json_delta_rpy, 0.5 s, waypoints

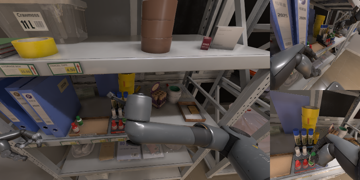R 477 66 1160, 14 45 -88, 93 -37 -4, 9, tips 16 31 123, 24 57 125, 6 56 124, -14 43 56. L 304 426 1105, -21 -67 -71, -95 31 0, 35, tips 17 -21 124, 26 -72 125, 6 -73 125, -13 -40 66. Base. Camera 137 3 1535, 81 4 -58, 5 -100 0

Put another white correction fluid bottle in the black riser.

{"right": {"position": {"x": 62.2, "y": 0.1, "z": -24.5}, "rotation": {"roll": 0.4, "pitch": -1.8, "yaw": -12.0}, "grip": 0.00, "thumb": {"thumb_x": 2.7, "thumb_y": 14.0, "thumb_z": -4.1}, "index": {"index_x": -1.0, "index_y": -10.5, "index_z": -3.9}, "middle": {"middle_x": 0.0, "middle_y": -5.5, "middle_z": -2.7}, "ring": {"ring_x": 0.2, "ring_y": -0.8, "ring_z": 0.6}}, "left": {"position": {"x": 0.7, "y": 1.3, "z": -1.0}, "grip": 0.36, "thumb": {"thumb_x": 0.1, "thumb_y": -0.2, "thumb_z": 0.0}, "index": {"index_x": 0.3, "index_y": 0.0, "index_z": 0.0}, "ring": {"ring_x": -0.3, "ring_y": -0.6, "ring_z": -0.7}}}
